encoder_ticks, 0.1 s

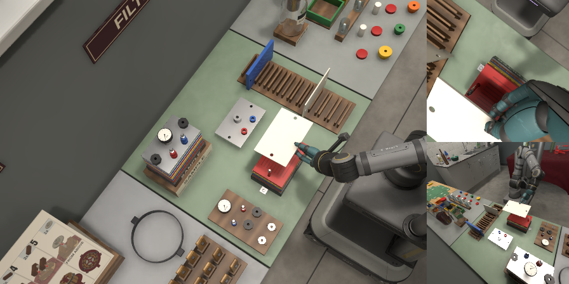R joints 6 -20 54 121 -23 53 -109, 371 191 991, 95 -21 -23, -23 2 -97, 0, tips 14 37 103, 19 49 105, 2 48 106. Torso joints 430. Base. Camera 220 682 2215, 28 -28 -92, -83 -56 -8
2120,1822,2657,3427,1784,2654,804,0,14,37,103,19,49,105,2,48,106,430,0,0,2048

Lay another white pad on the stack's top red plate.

2169,1882,2778,3433,1711,2648,908,0,15,47,99,18,42,103,3,45,104,430,0,0,2048
